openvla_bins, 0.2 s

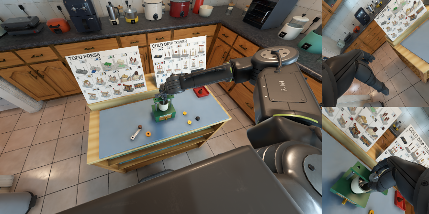R 16 -58 637, -1 58 81, -30 -78 55, 23, tips 13 21 104, 21 56 105, 5 56 105, -9 36 47, -18 35 43. L -546 126 254, 0 58 81, 29 78 -56, 81, tips 13 10 103, 18 -89 104, 3 -89 105, -11 -90 102, -24 -88 86. Base. Head -17 54. Camera 1466, 0 -58 -81

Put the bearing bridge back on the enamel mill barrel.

128 134 135 128 128 128 25 128 128 128 128 128 128 128 128 128 128 128 128 128 128 128 128 128 128 128 128 128 255 128 128 128 128 128 128 128 128 128 128 128 128 128 128 128 128 128 128 128 128
